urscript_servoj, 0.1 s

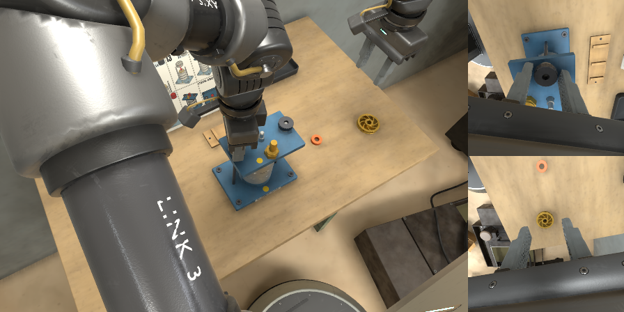R joints 116 36 -118 116 -70 14 77, 481 -260 226, 0 0 -100, 100 0 0, 44. L joints 117 2 -128 105 -49 17 -100, 480 58 186, 0 0 -100, 94 -35 0, 37. Torso joints 786. Camera 200 243 739, 41 -27 -87, -50 -87 3
servoj([2.0265, 0.6225, -2.0639, 2.0190, -1.2176, 0.2390, 1.3445]) # right
rq_move(154) # right
servoj([2.0399, 0.0290, -2.2270, 1.8358, -0.8487, 0.3022, -1.7450]) # left
rq_move(170) # left
set_torso([0.786])

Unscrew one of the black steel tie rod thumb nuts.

servoj([2.0240, 0.6224, -2.0647, 2.0194, -1.2163, 0.2362, 1.3449]) # right
servoj([2.0416, 0.0251, -2.2350, 1.8373, -0.8393, 0.2993, -2.2298]) # left
set_torso([0.787])
